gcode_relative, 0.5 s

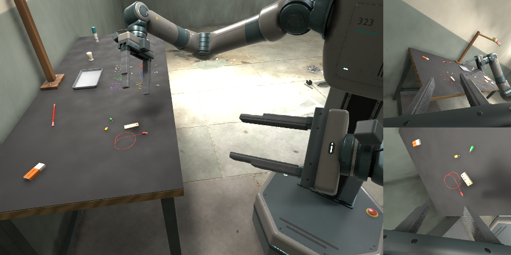R 467 -607 151, 56 42 -72, -79 -1 -62, 86. L 594 -152 234, 9 -98 -19, -76 -20 62, 65. Camera 944 13 544, -62 -51 -60, -61 79 -4

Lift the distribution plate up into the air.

T1 G91 G1 X5.2 Y-7.9 Z-33.6 A-14.3 B7.0 C11.8 S79.1
T2 G91 G1 X-5.7 Y-58.5 Z-24.5 A1.2 B8.4 C0.5 S55.0
